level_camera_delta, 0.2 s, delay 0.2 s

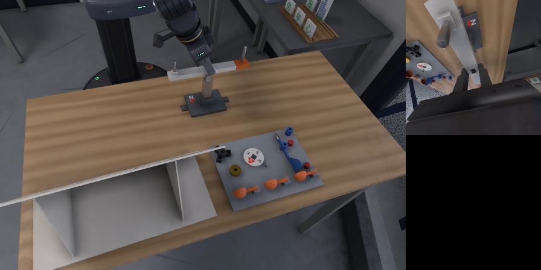R 51 507 586, 42 90 13, -31 0 95, 26. Base. Camera 665, 6 82 57, 100 -7 0

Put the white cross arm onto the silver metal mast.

R500510500500500500475
